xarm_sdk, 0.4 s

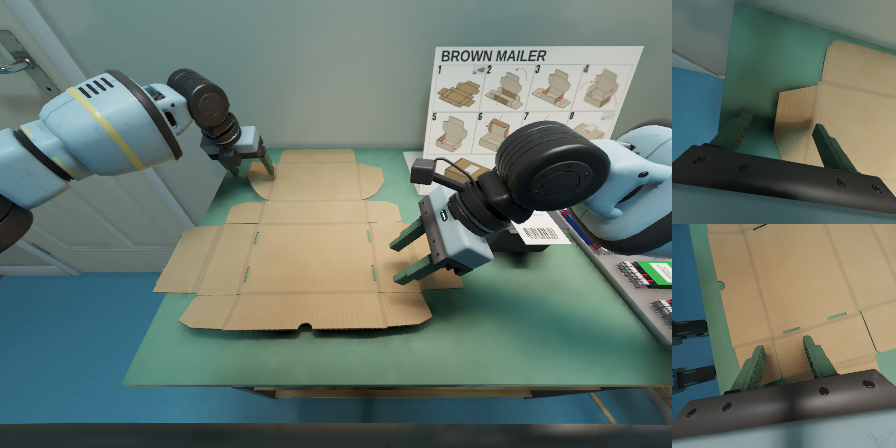R 420 -103 69, 0 50 -87, 100 -7 -4, 53. L 705 212 33, 33 -9 -94, -4 -100 8, 84. Base. Head 0 50. Camera 227 0 386, 65 0 -76, 0 -100 0
right.set_servo_cartesian([419.9, -102.9, 68.6, -177.3, -30.0, 84.9])
right.set_gripper_position(406)
left.set_servo_cartesian([705.1, 211.6, 32.8, 175.1, -19.4, -0.9])
left.set_gripper_position(649)
base.move(0.0, 0.0, 0.0)
head.move(0.1, 49.7)

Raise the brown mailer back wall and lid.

right.set_servo_cartesian([437.9, -141.5, 25.8, -180.1, -40.2, 82.8])
left.set_servo_cartesian([706.3, 208.1, 32.8, 165.1, -19.5, 0.6])
left.set_gripper_position(579)
base.move(-0.1, 0.0, 0.0)
